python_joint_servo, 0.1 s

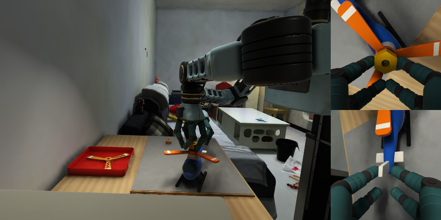R joints -6 54 -13 128 81 -76 61, 330 -151 853, -3 62 -79, 90 -33 -30, 13, tips 19 -15 131, 19 15 131, -19 15 131, -19 -15 131. L joints 85 20 -94 102 -96 85 -160, 408 10 896, 0 1 -100, -47 88 1, 26, tips 18 20 131, 19 -22 131, -19 -6 126, -19 6 126. Torso joints 686. Base. Camera 516 612 1114, -5 -98 -18, -100 5 3
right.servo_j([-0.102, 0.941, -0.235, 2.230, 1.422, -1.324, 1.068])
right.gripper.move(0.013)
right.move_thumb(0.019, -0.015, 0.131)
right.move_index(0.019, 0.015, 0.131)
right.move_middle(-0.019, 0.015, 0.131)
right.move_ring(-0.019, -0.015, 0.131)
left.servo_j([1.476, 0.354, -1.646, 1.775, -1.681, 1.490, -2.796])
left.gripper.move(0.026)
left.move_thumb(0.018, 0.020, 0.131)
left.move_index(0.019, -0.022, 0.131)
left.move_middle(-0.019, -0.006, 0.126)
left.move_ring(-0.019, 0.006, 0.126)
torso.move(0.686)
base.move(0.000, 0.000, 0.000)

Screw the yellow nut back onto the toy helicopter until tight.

right.move_index(0.019, 0.015, 0.132)
right.move_ring(-0.019, -0.014, 0.132)
left.servo_j([1.475, 0.364, -1.645, 1.785, -1.685, 1.481, -2.822])
left.gripper.move(0.012)
left.move_thumb(0.018, 0.017, 0.130)
left.move_index(0.019, -0.016, 0.129)
left.move_middle(-0.019, -0.005, 0.125)
left.move_ring(-0.019, 0.005, 0.125)
